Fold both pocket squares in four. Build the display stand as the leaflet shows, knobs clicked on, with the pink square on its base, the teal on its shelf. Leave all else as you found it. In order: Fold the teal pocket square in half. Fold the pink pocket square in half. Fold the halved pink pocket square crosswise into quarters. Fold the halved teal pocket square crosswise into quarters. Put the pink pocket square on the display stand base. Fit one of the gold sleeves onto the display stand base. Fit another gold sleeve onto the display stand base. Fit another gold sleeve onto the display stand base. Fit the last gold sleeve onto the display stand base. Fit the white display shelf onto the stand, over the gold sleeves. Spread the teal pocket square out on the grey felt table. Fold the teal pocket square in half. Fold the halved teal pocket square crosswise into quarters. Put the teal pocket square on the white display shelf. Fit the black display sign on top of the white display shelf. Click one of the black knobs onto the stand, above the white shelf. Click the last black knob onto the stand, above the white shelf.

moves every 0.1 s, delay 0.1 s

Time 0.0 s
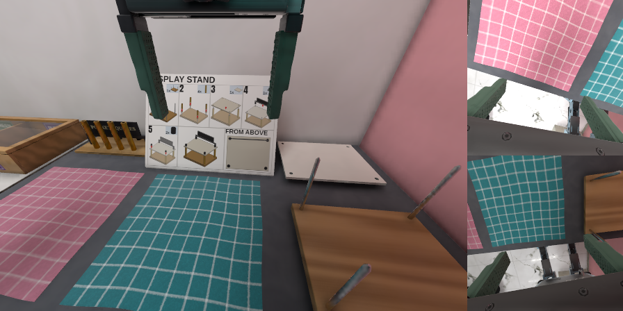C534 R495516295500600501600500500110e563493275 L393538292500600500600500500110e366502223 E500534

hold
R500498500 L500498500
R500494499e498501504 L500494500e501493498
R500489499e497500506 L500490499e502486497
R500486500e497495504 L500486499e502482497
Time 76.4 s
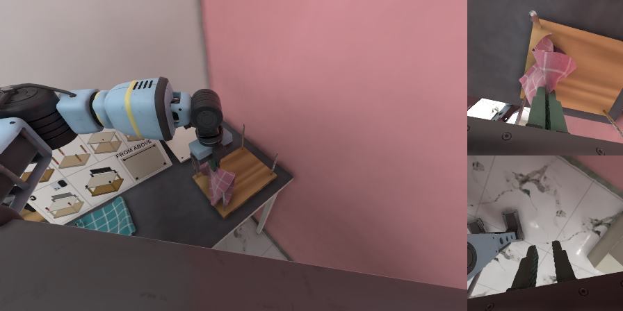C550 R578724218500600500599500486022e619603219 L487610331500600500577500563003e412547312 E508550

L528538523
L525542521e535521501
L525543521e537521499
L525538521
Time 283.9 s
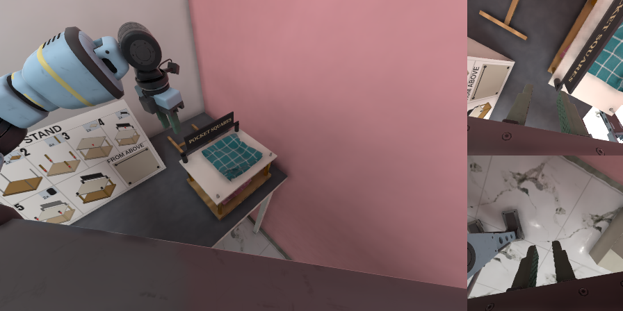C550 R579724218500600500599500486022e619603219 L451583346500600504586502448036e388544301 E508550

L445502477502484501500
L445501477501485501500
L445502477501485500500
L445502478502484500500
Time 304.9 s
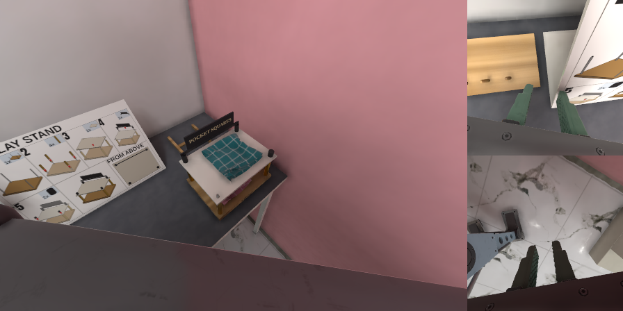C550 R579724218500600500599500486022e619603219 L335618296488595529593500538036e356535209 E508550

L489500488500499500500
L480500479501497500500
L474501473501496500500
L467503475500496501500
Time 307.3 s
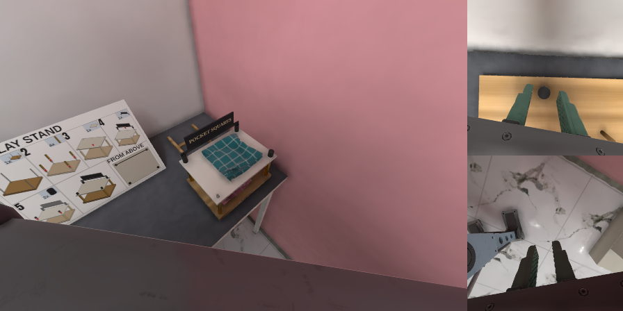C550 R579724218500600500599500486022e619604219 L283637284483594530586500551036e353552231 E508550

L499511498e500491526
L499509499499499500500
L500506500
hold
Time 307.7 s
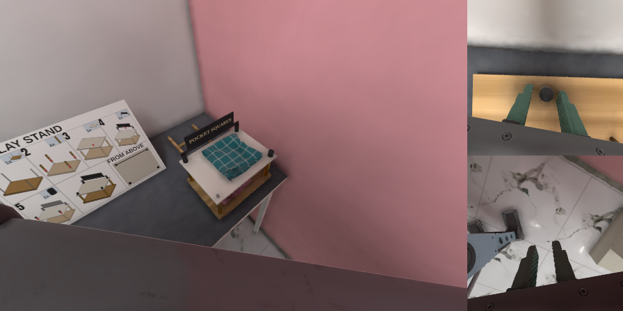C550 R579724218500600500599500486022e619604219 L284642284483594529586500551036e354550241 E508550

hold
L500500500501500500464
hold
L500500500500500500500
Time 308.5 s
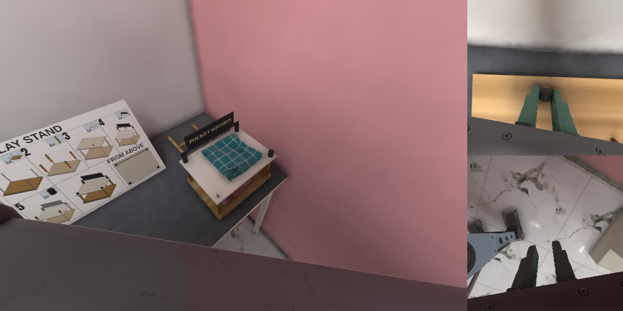C550 R579724218500600500599500486022e619604219 L283642284482594529586500551018e354550242 E508550

hold
L501490501
L500479501
L503474498500501500500
L514474497500502500500
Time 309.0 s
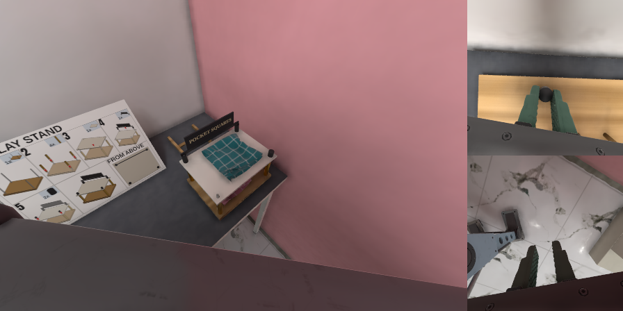C550 R579724218500600500599500486022e619604219 L284636284482594529586500551018e353548237 E508550

L520473497501503500500e501480462
L529476496501506500500
L543485493500508500500
L552490491500509500500
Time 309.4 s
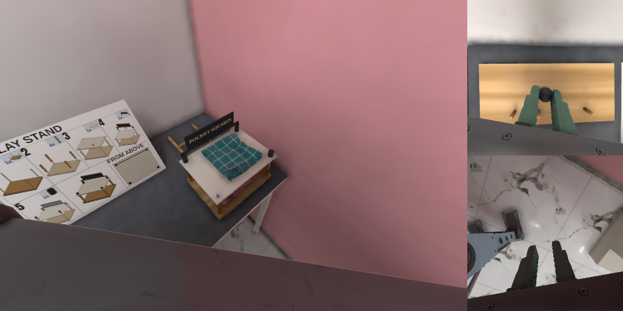C550 R579724218500600500599500486022e619604219 L294626282484594530589501546018e354539222 E508550

L556492490500509499500
L555494491500509499500
L556495493500510499500
L556495498500509499500
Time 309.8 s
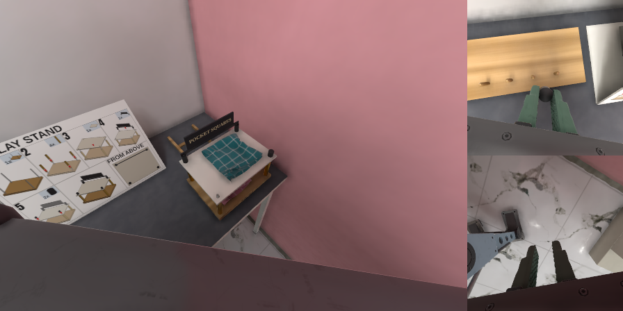C550 R579724218500600500599500486022e619604219 L318623277487594532594501533018e358526209 E508550

L556495504500508499500
L555497512500508498500e504484504
L552498520500507499500e500491510
L549498526500506499500
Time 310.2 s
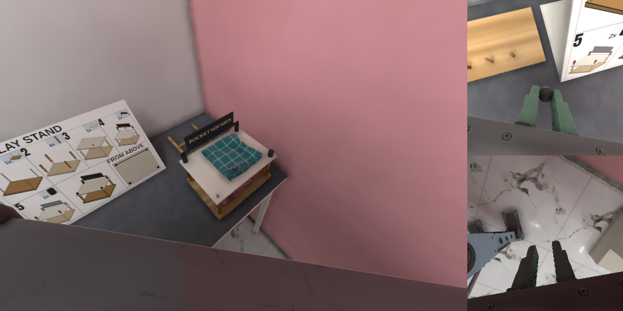C550 R579724218500600500599500486022e619604219 L342620280492594533598500521018e362516207 E508550

L546499530500505499500
L544500533500505499500
L544500534500505499500
L544499533500505500500e489523522
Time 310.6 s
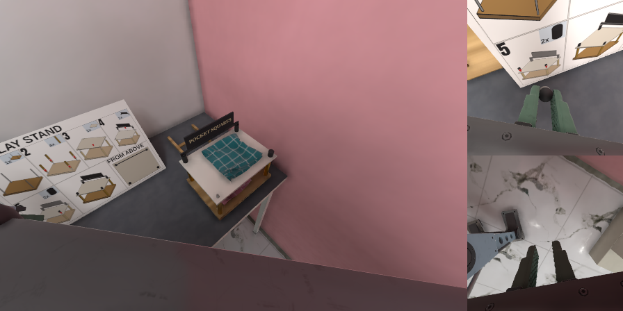C550 R579724218500600500599500486022e619604219 L362620294496594534599500513018e359517215 E508550

L543499533500505500500
L543499533500504500500
L544500533500504500500
L543499534500505500500
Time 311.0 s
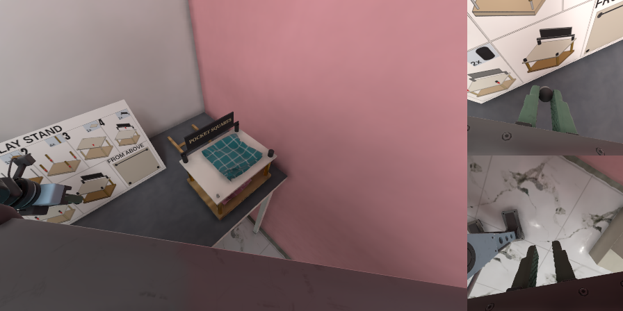C550 R579724218500600500599500486022e619604219 L382619309498594534600500507018e355527227 E508550

L543499534500505499500
L544498532500505500500
L545498530500504500500
L547496526500504500500
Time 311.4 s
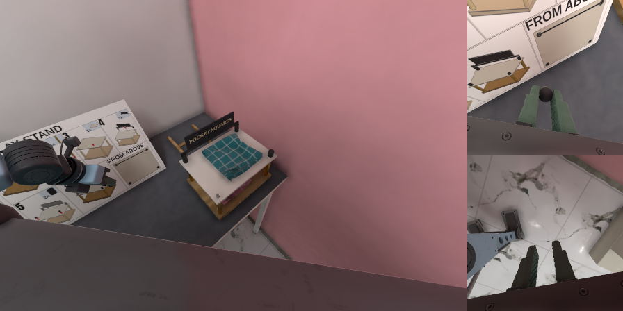C550 R579724218500600500599500486022e619604219 L401618323500594534600500499018e354541245 E508550

L550493520500504500500
L551490512501503500500
L552488505500503500500e519520539
L551486497e521516538
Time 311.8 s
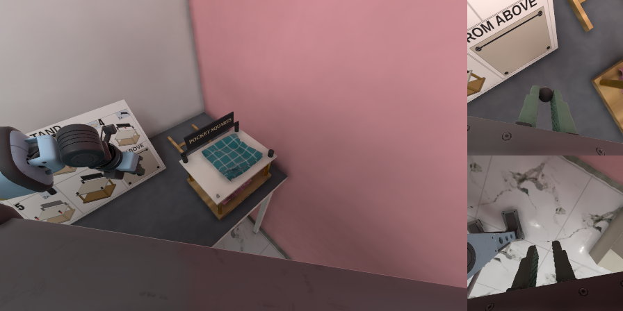C550 R579724218500600500599500486022e619604219 L423615331502594535600500494018e360554263 E508550

L551484490500501500500e522514536
L549483485
L547482481
L546482479e532505537
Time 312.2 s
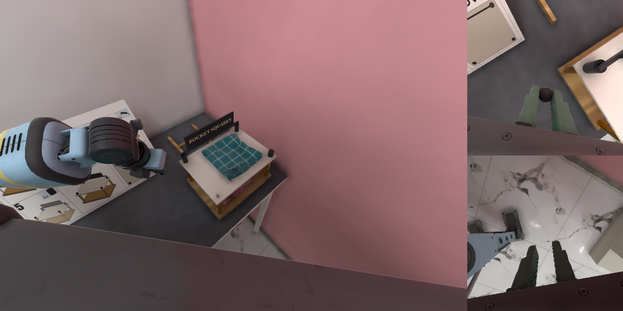C550 R579724218500600500599500486022e619603219 L445607326502594535600500493018e370561279 E508550

L547481479e537502539
L546481479
L546482479e547497537
L547487478e550483537
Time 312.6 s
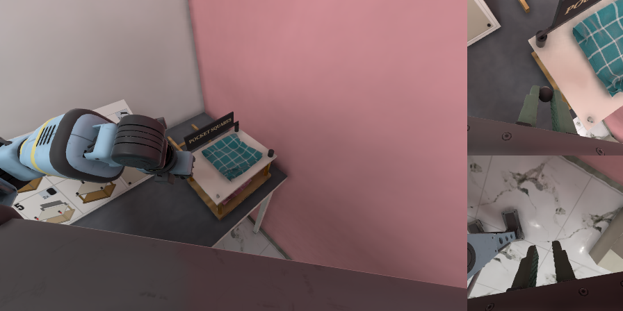C550 R579724218500600500599500486022e619603219 L466599316502594535600500493018e386563296 E508550

L547495478499501500500e551475533
L541504481e545477524
L529509486e532484514
L515509491e518492507
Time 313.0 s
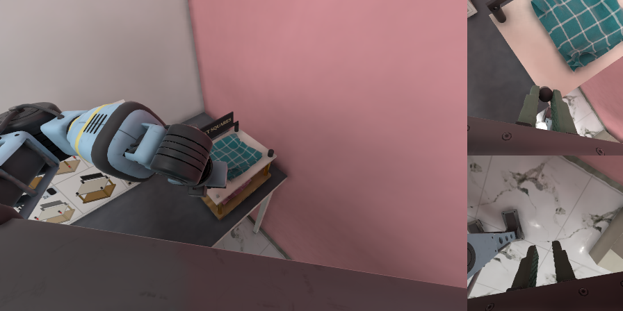C550 R579724219500600500599500486022e619604219 L485598308502594535600501492018e408555310 E508550

L505505496e507498503
L501501500e501500501
Le500499500
hold
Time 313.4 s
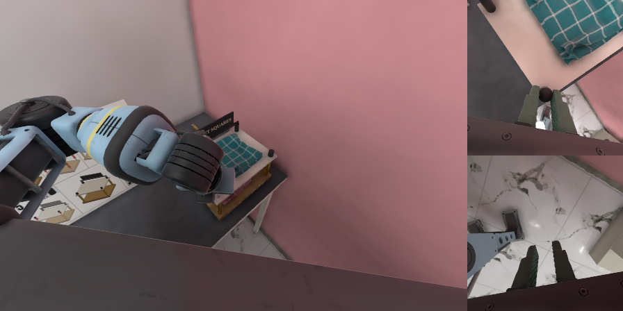C550 R579724218500600500599500486022e619603219 L488599306503594535600500492018e413552312 E508550

L500503500
L502508500
L503510501
L502510501
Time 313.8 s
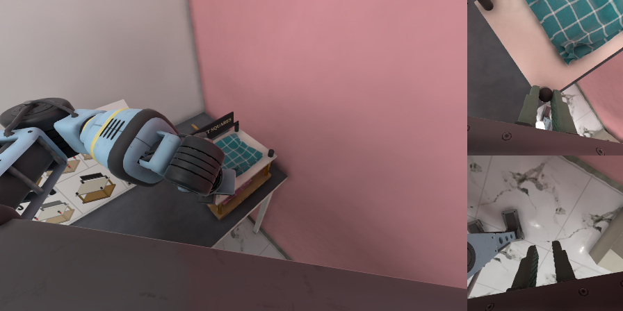C550 R579724218500600500599500486022e619603219 L488601306503594535600500492018e413553312 E508550

L501509500
L500507500
L500506500
L500507500500499500500
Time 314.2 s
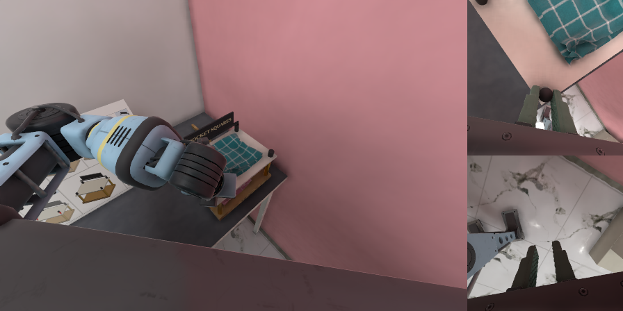C550 R579724218500600500599500486022e619603219 L488605307503594535600500492018e413555312 E508550

L500506500
hold
hold
hold
L500503500
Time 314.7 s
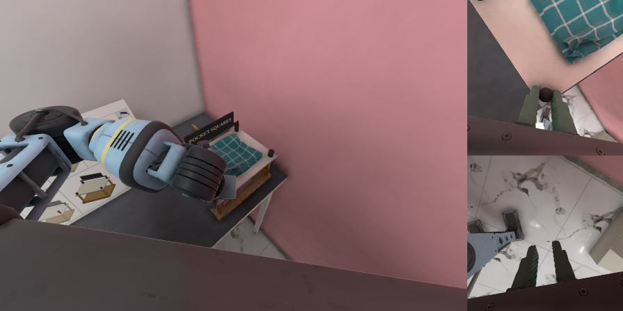C550 R579724218500600500599500486022e619603219 L488607307503594535600500493018e413557311 E508550

L500507500
L500509500
L500508500
L500511499
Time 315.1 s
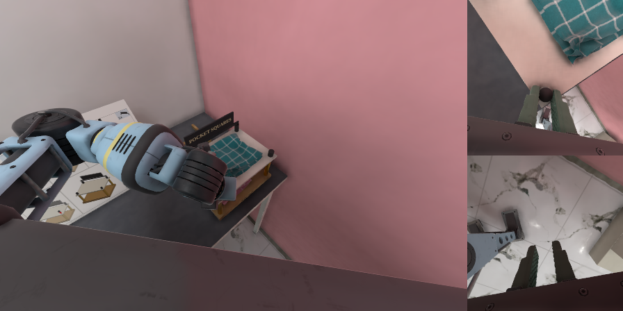C550 R579724218500600500599500486022e619603219 L489608307503593535600500493018e413558312 E508550

L500512499
L500512500
hold
hold
L500507500
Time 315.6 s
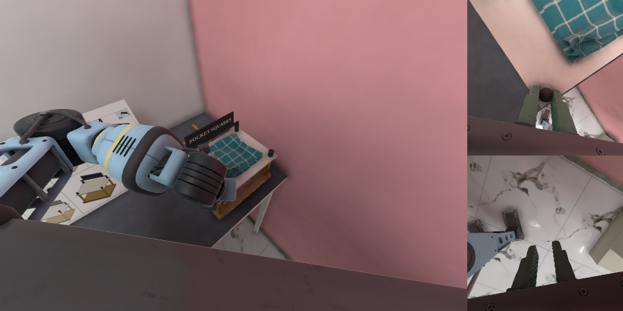C550 R579724218500600500599500486022e619604219 L489609307503593536600500493018e413558312 E508550

L500502500
L500500500
L500498500
hold
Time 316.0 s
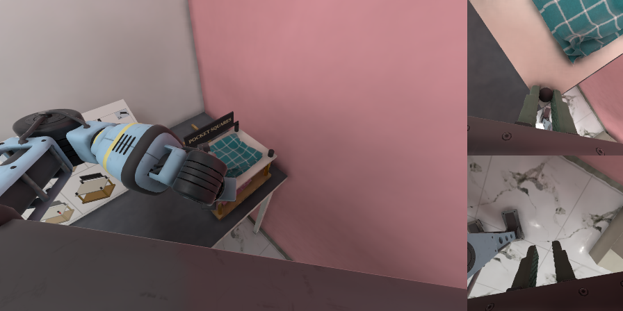C550 R579724218500600500599500486022e619603218 L489608306503594535600500493018e413558311 E508550

hold
L500500500
hold
hold
hold
L500500500500500500518
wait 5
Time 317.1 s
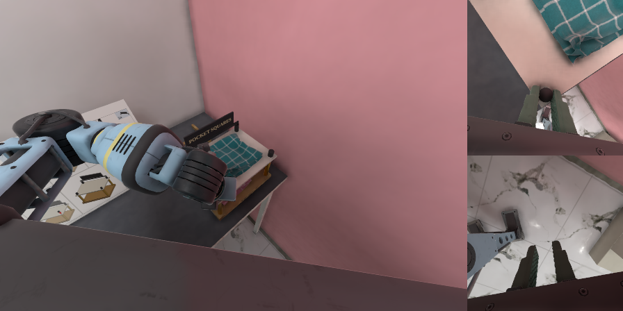C550 R579724218500600500599500486022e619603219 L489609306503594534600500493024e413558311 E508550

hold
hold
L500495500
L500483500
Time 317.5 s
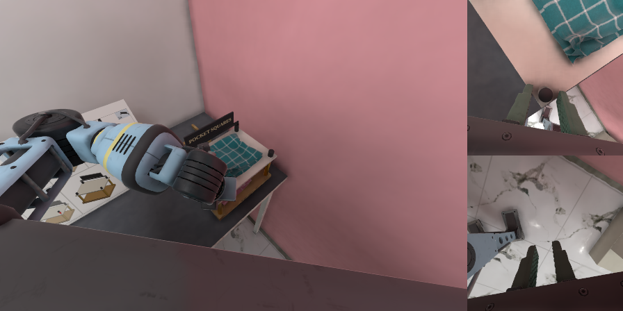C550 R579724218500600500599500486022e619603219 L489608306503594534600500493036e413558311 E508550

L494473500499500500504
L481472500496500501500
L467477500494500501508
L456487500492500500500
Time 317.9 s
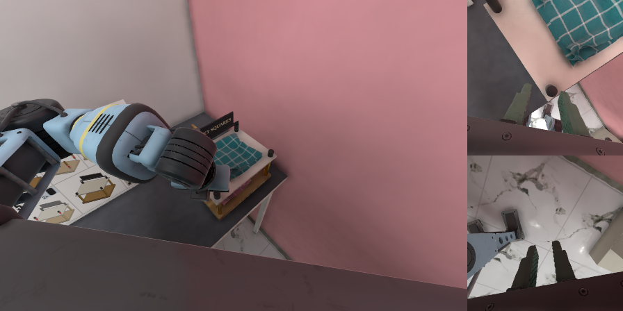C550 R579724218500600500599500486022e619603219 L483597306502595531600500493046e409553311 E508550

L452495499491500500507
L451498499491500501500e447493467
L452498499492500501506e451492464
L451498499492500501500e454493460
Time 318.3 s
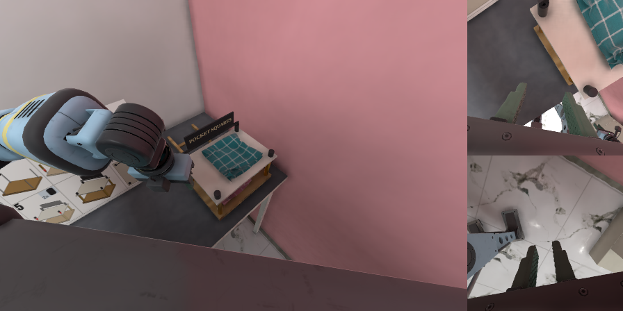C550 R579724218500600500599500486022e619603218 L462595306502598518600500493059e387550299 E508550

L452498499491500501507
L451497500491500501500
L455498500492500501503
L465498500494500501500
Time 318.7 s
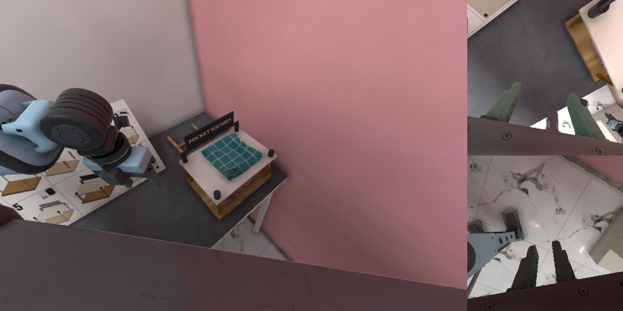C550 R579723218500600500599500486022e619603218 L440594306501600505600500493070e368547280 E508550

L477499500496500501500
L489500500
L497500500499500500500
hold
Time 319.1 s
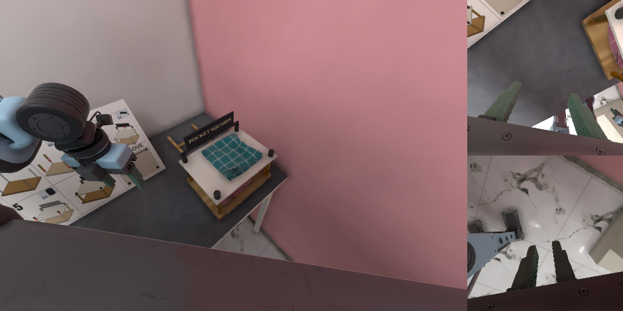C550 R579724218500600500599500486022e619603218 L432593305500600500600500493070e362546271 E508550

hold
hold
hold
hold
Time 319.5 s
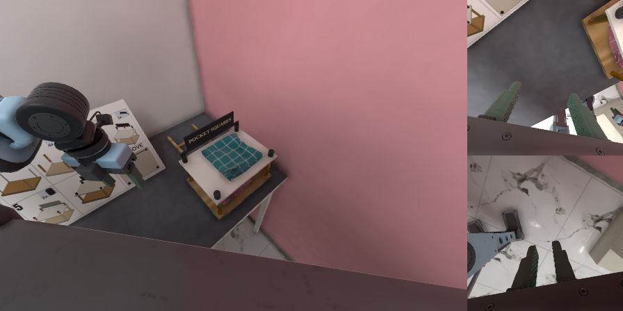C550 R579724218500600500599500486022e619603218 L432593306500600500600499493070e362546271 E508550

hold
hold
hold
hold
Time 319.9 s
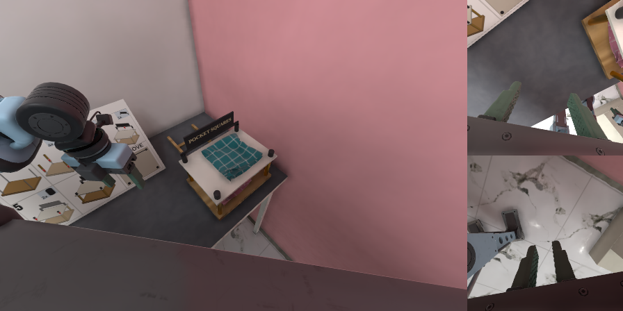C550 R579724218500600500599500486022e619603218 L432593306500600500600500493070e362546271 E508550

done
